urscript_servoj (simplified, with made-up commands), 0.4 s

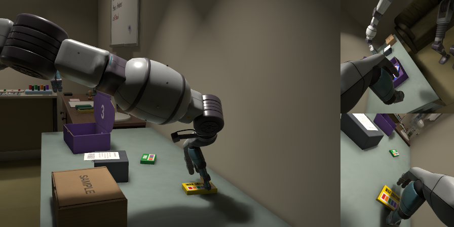R joints 106 69 -105 50 147 -58 -108, 727 -739 49, 22 -11 -97, 47 88 1, 104, tips 21 -4 153, 30 120 155, 5 120 154. L joints 85 50 -47 105 103 -87 -61, 657 179 239, 13 -4 -99, 31 95 0, 50, tips 21 -23 153, 29 -93 155, 6 -93 154. Torso joints 446. Base. Camera 10 -1364 416, 67 72 -18, 74 -67 4
right: servoj([1.8501, 1.2078, -1.8324, 0.8775, 2.5624, -1.0131, -1.8857])
right: rq_move(33)
right: set_thumb([0.021, -0.004, 0.153])
right: set_index([0.030, 0.120, 0.155])
right: set_middle([0.005, 0.120, 0.154])
left: servoj([1.4794, 0.8643, -0.8290, 1.8274, 1.8011, -1.5180, -1.0713])
left: rq_move(147)
left: set_thumb([0.021, -0.023, 0.153])
left: set_index([0.029, -0.093, 0.155])
left: set_middle([0.006, -0.093, 0.154])
set_torso([0.446])
set_base([0.000, 0.000, 0.0000])

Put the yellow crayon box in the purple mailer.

right: servoj([1.8382, 1.2066, -1.8173, 0.8770, 2.5499, -1.0102, -1.8856])
right: set_thumb([0.022, -0.005, 0.153])
left: servoj([1.4793, 0.8638, -0.8290, 1.8260, 1.8018, -1.5180, -1.0720])
left: rq_move(148)
left: set_thumb([0.021, -0.022, 0.153])
set_base([0.000, 0.000, -0.0002])
